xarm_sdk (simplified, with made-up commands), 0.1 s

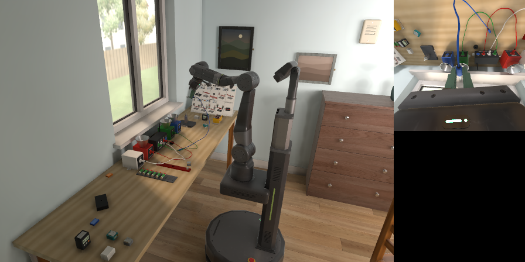R 481 -195 370, 36 -16 -92, 3 99 -16, 14. Base. Camera -173 1449 870, 32 -86 -40, -94 -35 1
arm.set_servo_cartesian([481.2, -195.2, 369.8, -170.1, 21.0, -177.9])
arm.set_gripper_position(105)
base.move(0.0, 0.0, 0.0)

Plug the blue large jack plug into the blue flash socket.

arm.set_servo_cartesian([458.8, -215.9, 324.8, -168.8, 19.6, -178.0])
arm.set_gripper_position(0)
